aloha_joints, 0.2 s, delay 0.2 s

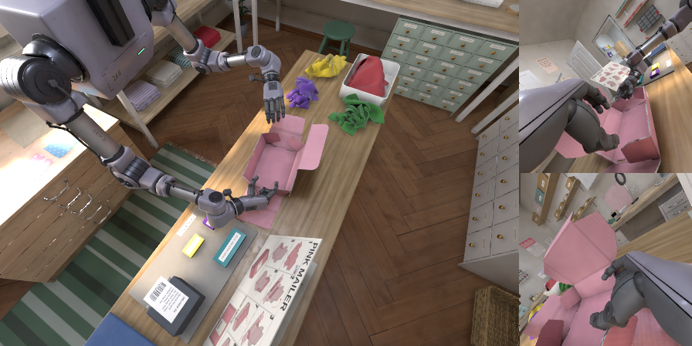R joints 9 3 83 76 -53 7, 546 -73 873, 2 98 -21, 100 -4 -7, 43, tips 14 6 124, 24 84 126, 5 44 74, -11 40 66, -27 38 60. L joints 4 23 112 80 -72 -58, 478 173 953, 27 -46 -85, -28 80 -53, 49, tips 15 -15 124, 23 -79 126, 5 -80 125, -14 -80 121, -35 -80 110. Torso joints 498. Base. Camera 680 -464 1669, -19 46 -87, 94 35 -2
[0.075, 0.397, 1.962, 1.402, -1.249, -1.019, 0.51, 0.015, -0.015, 0.124, 0.023, -0.079, 0.126, 0.005, -0.080, 0.125, -0.014, -0.080, 0.121, -0.035, -0.080, 0.110, 0.161, 0.052, 1.443, 1.335, -0.921, 0.130, 0.44, 0.014, 0.006, 0.124, 0.024, 0.084, 0.126, 0.005, 0.044, 0.074, -0.011, 0.040, 0.066, -0.027, 0.038, 0.060, 0.498, 0.000, 0.000, 0.000]

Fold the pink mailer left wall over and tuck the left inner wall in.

[0.076, 0.399, 1.962, 1.405, -1.249, -1.019, 0.51, 0.015, -0.015, 0.124, 0.023, -0.079, 0.126, 0.005, -0.079, 0.125, -0.014, -0.079, 0.121, -0.035, -0.080, 0.110, 0.158, 0.052, 1.434, 1.331, -0.924, 0.139, 0.38, 0.015, 0.011, 0.124, 0.024, 0.083, 0.125, 0.005, 0.043, 0.075, -0.011, 0.040, 0.066, -0.027, 0.038, 0.059, 0.498, 0.000, 0.000, 0.000]
